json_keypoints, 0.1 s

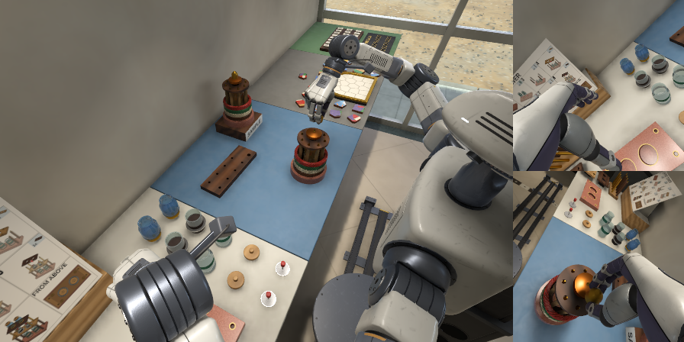R 466 -216 241, 1 0 -100, 10 99 0, 18, tips 15 28 124, 24 61 126, 7 61 125, -10 43 56, -22 42 51. L 411 471 328, 0 0 -100, -100 0 0, 96, tips 15 12 123, 21 -106 124, 4 -106 125, -13 -107 122, -28 -104 102. Base. Camera 181 495 792, 42 -53 -74, -80 -60 -3
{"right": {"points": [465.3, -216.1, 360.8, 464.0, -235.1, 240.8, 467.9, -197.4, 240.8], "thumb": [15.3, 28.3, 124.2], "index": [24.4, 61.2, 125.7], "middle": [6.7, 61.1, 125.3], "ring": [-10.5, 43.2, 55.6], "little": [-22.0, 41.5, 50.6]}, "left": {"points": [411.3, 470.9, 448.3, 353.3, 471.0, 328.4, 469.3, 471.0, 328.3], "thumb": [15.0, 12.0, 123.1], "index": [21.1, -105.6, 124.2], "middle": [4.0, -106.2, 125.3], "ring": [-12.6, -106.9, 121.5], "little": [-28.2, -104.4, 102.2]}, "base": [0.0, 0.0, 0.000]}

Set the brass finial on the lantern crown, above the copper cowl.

{"right": {"points": [463.6, -190.9, 360.4, 464.7, -202.6, 240.4, 462.7, -179.3, 240.3], "thumb": [16.3, 41.7, 120.5], "index": [22.9, 53.7, 123.5], "middle": [6.3, 54.3, 122.4], "ring": [-10.3, 42.7, 55.6], "little": [-21.4, 41.1, 51.5]}, "left": {"points": [411.2, 470.9, 448.6, 353.2, 470.9, 328.6, 469.2, 470.9, 328.6]}, "base": [0.0, 0.2, 0.000]}
